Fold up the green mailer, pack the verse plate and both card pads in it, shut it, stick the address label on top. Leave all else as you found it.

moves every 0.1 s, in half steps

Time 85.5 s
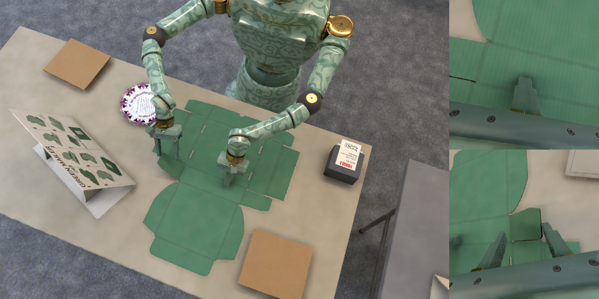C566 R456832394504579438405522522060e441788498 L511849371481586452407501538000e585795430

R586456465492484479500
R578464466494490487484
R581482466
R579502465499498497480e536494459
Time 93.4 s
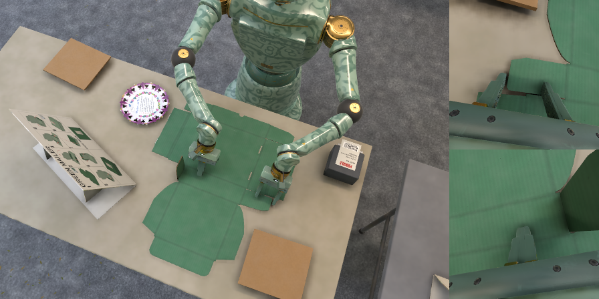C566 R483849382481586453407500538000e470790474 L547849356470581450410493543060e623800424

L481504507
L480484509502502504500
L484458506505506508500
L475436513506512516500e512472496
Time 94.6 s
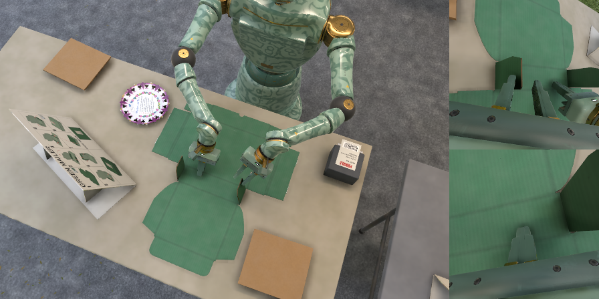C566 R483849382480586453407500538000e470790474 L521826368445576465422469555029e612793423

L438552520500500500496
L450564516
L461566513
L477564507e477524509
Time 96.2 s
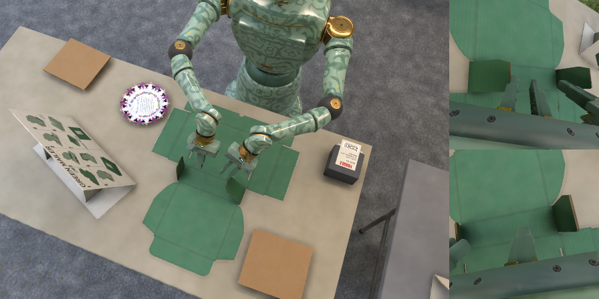C566 R483826382481587454407500537000e468778475 L508824372445576465423470556020e603791424

R505414508505516489500e517450496 L531450534498524489500
R508442514508530479500e520472491 L534478555496534481511
R517476522513538473500e519484493 L534502566496540476500
R526502530515542469500 L532512570496540476524
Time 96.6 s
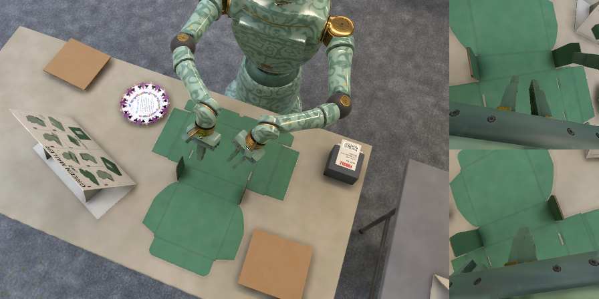C566 R485813384485591462416509554000e471770474 L515818382448582475434480572020e610787422

R531516534515544469500 L530516573495540478500
R532526532515544469500 L528520575495540478536
R530530528513542468500 L527524574494542475500e513490499
R530532528513542468500 L524526574494542475514
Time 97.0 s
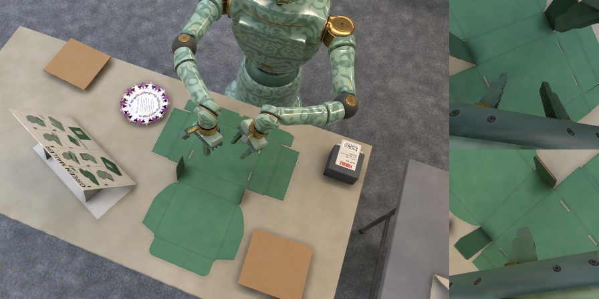C566 R490817390495596473438518576000e472771474 L520821395455588484452491587056e614786422

R528534527513544468500 L524528574496540476500
R530534524515544469500 L525530573496540476512
R529534521513542468500 L525530573496542476500
R529534521513542468500 L523530572496542476508
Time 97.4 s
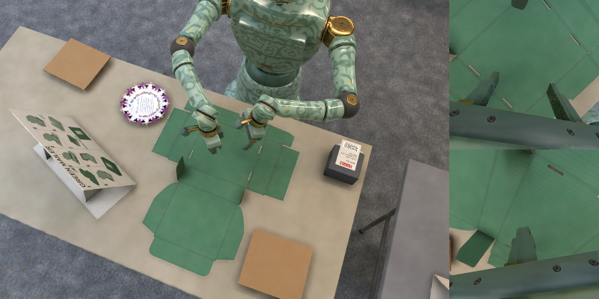C566 R497826396512598482474521594000e470775474 L526828412469595493483502599081e615785422

R528532520513544468500 L522530570496540476500
R528532520513544468500 L522530570494540475500
R529532518513542468500 L522530570494540475500
R528532515513542468500 L520530569496540476500
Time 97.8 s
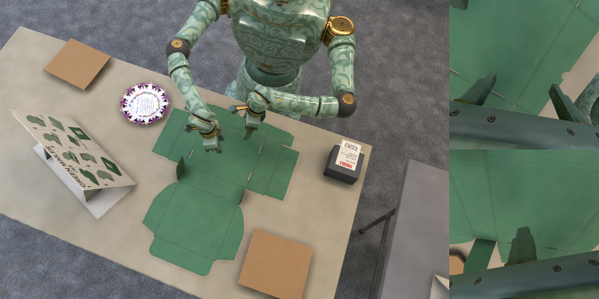C566 R503833400529594485510513599000e465780477 L530834426484599496513506599089e611784422

R525528513512538470500e478520512 L518530561497536479500
R521526511509532475500 L515526552497530482500
R516518508506524483500 L511516538499522487500
R511510505505514489500 L506510525498514492500
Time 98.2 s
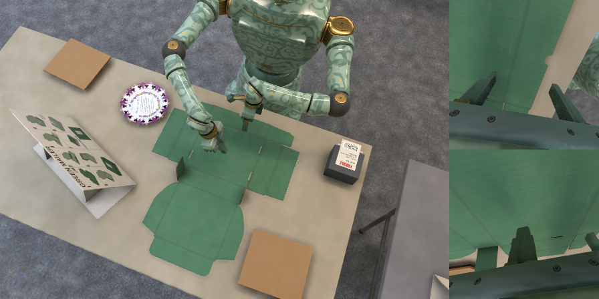C566 R508838402542589483535502594000e461784479 L534839437496600496535505594089e606784423

R505504503502506494500 L504504512
hold
R500498500500500500500
R502498501
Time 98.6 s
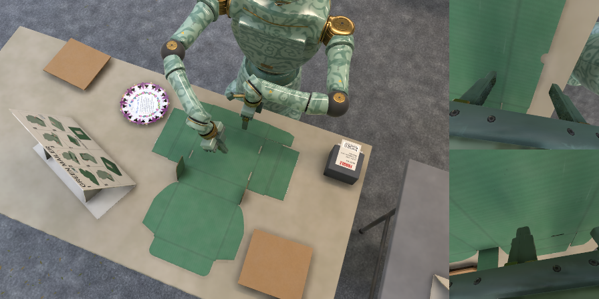C566 R508839402544588482538500593000e461785479 L534840438498600495538505593089e605784423

R502502501 L499504502
R501522503 L497526501500502500500
R500542504 L496546500
R500546504500502500500 L496548500
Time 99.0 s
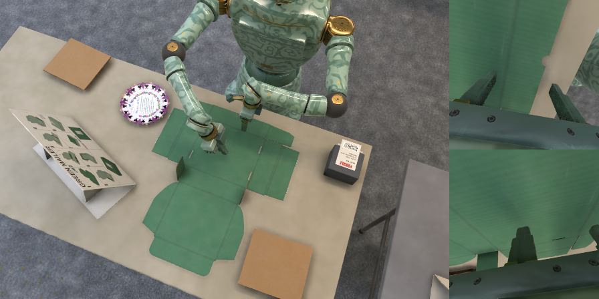C566 R509844402544588482537500593000e461788479 L533845438498600496538505592089e605788423

R499534502 L496534500
R501524503 L498522499
R501520503 L500516500
R502518501 L502512501
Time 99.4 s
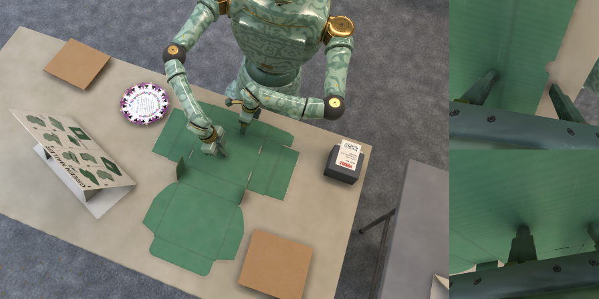C566 R508849402544588482538500592000e461791480 L533851438498600496538505592089e604792424

R502524501 L501510498
L496508488
L493508481
R501524503503500502500 L489506472
